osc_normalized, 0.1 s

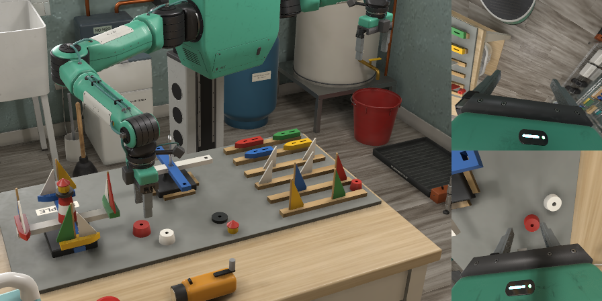R 550 -651 922, -1 -1 -100, 97 -24 -1, 59. L 471 261 1095, 0 1 -100, 0 100 1, 110. Base. Camera 1748 -1349 1833, -68 55 -48, 62 78 1

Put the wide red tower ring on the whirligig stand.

[0.013, -0.026, -0.006, 0.007, -0.004, -0.064, -0.07, 0.000, 0.000, 0.000, 0.000, 0.000, 0.000, -1.00, 0.000, 0.000, 0.000]
